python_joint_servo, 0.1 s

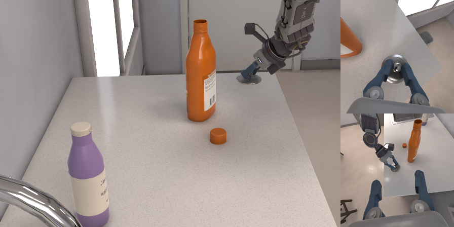R joints 122 58 16 105 -1 -42 51, 350 -219 1186, 1 79 -61, 99 7 10, 72. L joints 63 3 47 86 -5 45 101, 323 -65 988, 52 -47 -72, -67 -74 0, 19. Torso joints 768. Base. Camera 480 1166 1511, 5 -89 -46, -100 -3 -4
right.servo_j([2.129, 1.007, 0.276, 1.838, -0.012, -0.732, 0.885])
right.gripper.move(0.072)
left.servo_j([1.092, 0.056, 0.813, 1.500, -0.091, 0.793, 1.768])
left.gripper.move(0.019)
torso.move(0.768)
base.move(0.000, 0.000, 0.000)

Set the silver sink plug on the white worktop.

right.servo_j([2.129, 1.008, 0.276, 1.839, -0.012, -0.731, 0.884])
left.servo_j([1.018, -0.082, 0.844, 1.249, -0.031, 0.643, 1.760])
left.gripper.move(0.009)
